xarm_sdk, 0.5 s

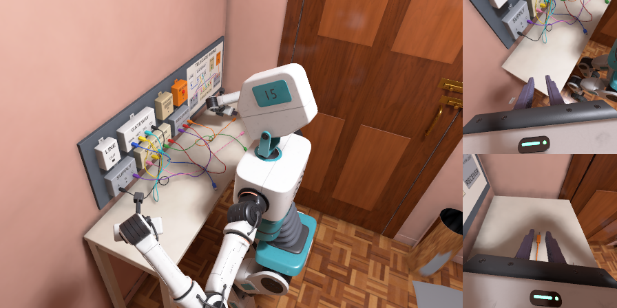R 462 -564 72, -11 -78 -61, -99 14 0, 31. L 330 419 234, 38 -45 -81, -77 -64 0, 31. Base. Camera -147 877 1117, 29 -70 -66, -90 -43 6
right.set_servo_cartesian([461.6, -563.7, 72.2, 180.0, -52.2, -98.3])
right.set_gripper_position(205)
left.set_servo_cartesian([329.9, 419.0, 233.6, 180.0, -36.0, -50.1])
left.set_gripper_position(205)
base.move(0.0, 0.0, 0.0)

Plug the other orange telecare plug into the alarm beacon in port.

right.set_servo_cartesian([459.9, -581.5, 22.6, 180.5, -51.8, -98.7])
left.set_servo_cartesian([330.0, 419.0, 233.6, 180.0, -36.0, -50.1])
